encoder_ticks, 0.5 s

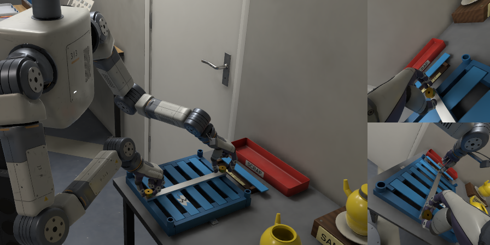R joints 12 21 -70 117 -1 -71 34, 309 53 822, 0 -2 -100, 75 66 -1, 19, tips 15 29 124, 23 63 125, 6 63 125, -10 41 57, -21 40 52. L joints 14 27 -32 100 -3 -80 63, 532 245 822, 0 1 -100, -87 -49 0, 34, tips 15 -22 124, 24 -72 126, 6 -72 125, -10 -41 65, -22 -39 59. Torso joints 788. Base. Camera 569 -1024 1663, -13 88 -47, 98 17 5
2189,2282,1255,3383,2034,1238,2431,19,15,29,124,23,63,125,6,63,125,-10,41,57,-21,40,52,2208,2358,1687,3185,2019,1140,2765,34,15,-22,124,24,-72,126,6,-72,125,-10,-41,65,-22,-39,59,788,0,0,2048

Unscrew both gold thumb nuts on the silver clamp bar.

2523,2340,1078,3257,2741,1446,1715,4,17,51,117,21,52,122,6,56,122,-10,42,56,-22,42,51,2319,2599,1534,3125,2631,1545,2045,34,15,-22,124,24,-72,126,6,-72,125,-10,-41,66,-21,-39,59,787,0,0,2048
